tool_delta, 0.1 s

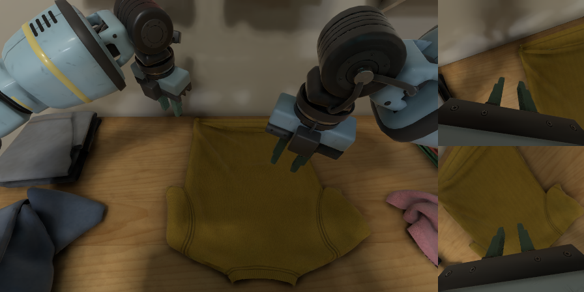R 124 290 251, -9 99 14, 90 14 -41, 28. L -116 292 424, 0 96 29, 86 14 -49, 28. Base. Head 0 45. Camera 404, 0 71 71, 100 0 0

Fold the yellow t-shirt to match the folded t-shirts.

R463468505498496487500 L509506508499500488500 B500500500 E500500
